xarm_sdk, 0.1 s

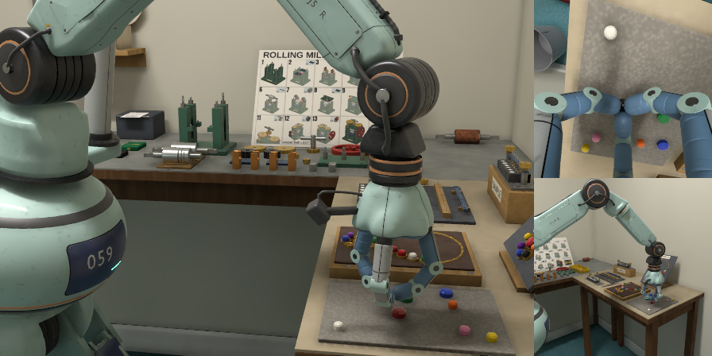R 539 -81 30, 0 0 -100, 2 100 0, 6, tips 0 -12 132, 9 5 132, -9 5 132. Camera 682 -789 367, -38 89 -25, 92 39 -1
arm.set_servo_cartesian([539.5, -81.1, 29.9, -179.9, -0.1, 178.8])
arm.set_gripper_position(36)
arm.move_thumb(0.0, -11.7, 132.4)
arm.move_index(9.2, 5.1, 132.4)
arm.move_middle(-9.3, 5.5, 132.5)

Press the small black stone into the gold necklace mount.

arm.set_servo_cartesian([520.2, -45.8, 41.9, -179.9, -0.1, 185.8])
arm.set_gripper_position(0)
arm.move_thumb(0.0, -5.7, 128.4)
arm.move_index(1.2, 1.1, 126.4)
arm.move_middle(-1.3, 0.5, 126.5)
